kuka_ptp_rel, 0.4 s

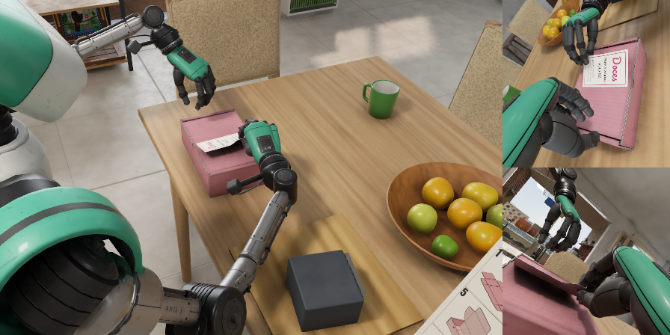R joints 45 5 -34 68 109 -42 -84, 599 129 858, 26 77 -59, 20 55 81, 0, tips 15 41 123, 21 52 125, 4 53 124, -12 49 122, -28 50 109. L joints 56 53 -30 83 92 -82 -52, 563 295 887, 2 -3 -100, -40 92 -4, 22, tips 15 -29 125, 21 -65 125, 4 -66 125, -13 -66 122, -27 -68 109. Torso joints 200. Base. Camera 3 -617 1591, 48 58 -65, 78 -62 3

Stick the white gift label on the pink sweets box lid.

R: PTP_REL {A1 1.16, A2 -1.20, A3 0.31, A4 -2.34, A5 0.20, A6 -0.45, A7 -0.90}
R: SET_thumb({thumb_x 1.1, thumb_y 1.0, thumb_z -0.3})
L: PTP_REL {A1 -1.64, A2 -2.21, A3 -1.81, A4 7.76, A5 -3.64, A6 3.30, A7 8.12}
L: GRIP(21.3)
